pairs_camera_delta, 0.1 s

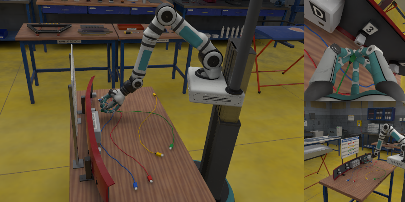R -284 43 1558, -77 62 13, -4 -26 96, 17, tips 0 -18 143, 14 -4 140, 8 11 140, -7 18 143, -17 -9 143. Base. Camera 910, 7 -87 -50

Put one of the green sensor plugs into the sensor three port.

position x=-3 y=-1 z=-1 grip=-15 thumb thumb_x=+0 thumb_y=-1 thumb_z=+0 index index_x=+0 index_y=+0 index_z=+0 middle middle_x=+0 middle_y=+0 middle_z=+0 ring ring_x=-1 ring_y=-7 ring_z=-3 little little_x=+4 little_y=+6 little_z=-3 | base forward=+0 left=+0 turn_left=+0.0
